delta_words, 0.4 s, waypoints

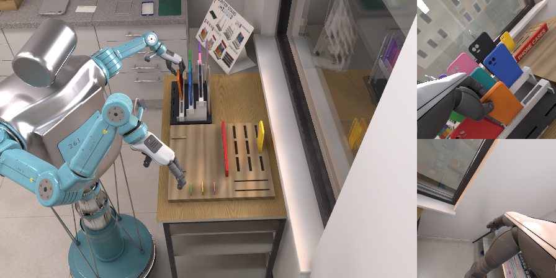R -123 859 646, 0 100 0, 84 0 -54, 96, tips 15 -12 123, 21 106 124, 4 106 125. L -163 1271 1573, 11 99 -2, -99 11 9, 0, tips 17 -44 121, 21 -57 123, 4 -54 123. Base. Camera 1466, 0 75 67, 100 0 0

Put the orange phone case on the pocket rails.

R right 0 L left 2 down 12 away 7 tipnear 1 tipright 1t501491496i500505498m501503498 B500500500
